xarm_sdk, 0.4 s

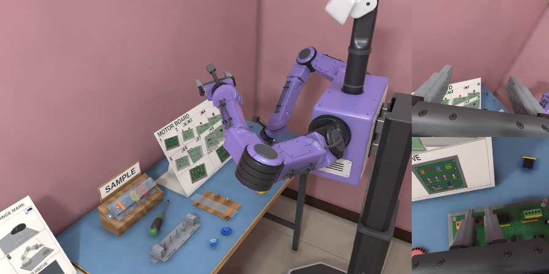R 476 -171 59, 64 -5 -77, -8 -100 0, 18. L 503 106 499, 67 -74 -7, -72 -67 18, 94. Base. Camera -113 1157 987, 46 -73 -51, -86 -51 -4
right.set_servo_cartesian([476.3, -170.5, 59.1, -179.8, -39.6, -4.8])
right.set_gripper_position(165)
left.set_servo_cartesian([503.3, 106.3, 499.0, 111.5, -79.0, 21.3])
left.set_gripper_position(850)
base.move(0.0, 0.0, 0.0)

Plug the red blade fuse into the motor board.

right.set_servo_cartesian([476.4, -170.3, 50.6, -179.8, -39.6, -4.8])
right.set_gripper_position(88)
left.set_servo_cartesian([503.5, 106.4, 499.0, 111.6, -79.0, 21.2])
